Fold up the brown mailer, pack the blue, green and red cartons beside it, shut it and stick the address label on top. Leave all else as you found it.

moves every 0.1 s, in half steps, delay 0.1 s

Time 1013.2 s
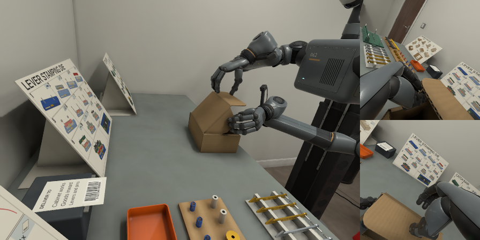C522 R551535429493600499401493487044t517517624i526577624m506577624r485577621e593513520 L555557404406532507508502600000t517462624i524447625m506447623r486438620e682564397

R503518503501498487500 Lt500496499i500504499
R503528503502496484500 Lt500501500i500499500m500499500
R502528505502496484500 Lt500501500r500499500
R503522503501498496500 Lt500502500i500498500m500498500r500498500
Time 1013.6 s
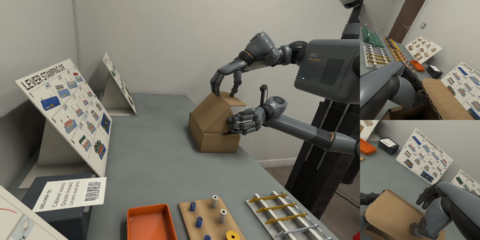C522 R552539429502600500401502485044t517517623i526577624m506577624r485577621e593514520 L555557404406533507508502600001t517464624i524446625m506446624r486438620e682564397

R506514502499500508500 Lt500502500i500498500m500497500r500497500
R506508502498500516500t499500500 L506502496499504497500t500504500i500496500m500496500r500495500
R506506502497500518500 L514504491497508497500t500509500i501488500m500490501r499490501
R504504501499500515500 L535496481494524498500t500510500i501486500m500488501r499488501
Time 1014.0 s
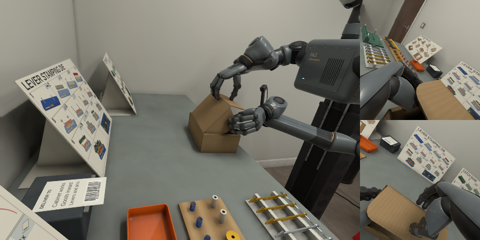C522 R553542430496600499401496485044t517517623i526577624m506577624r485577621e594516522 L556557403406534508510503599008t517467624i524443625m506442623r486433620e684564395

R504504500498500512500 L551484474491540496500i501490500r499492500
R504504500498500510500 L542478469485546488500i500496499r500498500e563460396
R504506500498500510500 L521480463480546479500m500498500r500502500e531444381
R500508500500500511500 L502484460476544474500r500504500e501428374
